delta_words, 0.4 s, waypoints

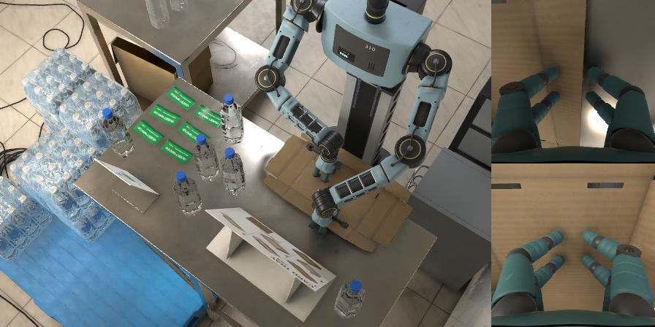R 206 1822 920, 0 100 0, 61 0 79, 23, tips 18 -20 131, 19 19 131, -19 19 131, -19 -20 131. L 188 1818 727, 8 99 10, -62 13 -77, 36, tips 19 26 131, 19 -26 132, -19 -26 131, -19 26 131. Base. Camera 1840, -4 88 47, 100 5 0

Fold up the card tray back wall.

R down 8 tipaway 0 open 2t500500501i500501502m500505501r500500500 L right 5 down 5 away 5 tipaway 0t500500500i500500500m500500500r500500500 B500500500
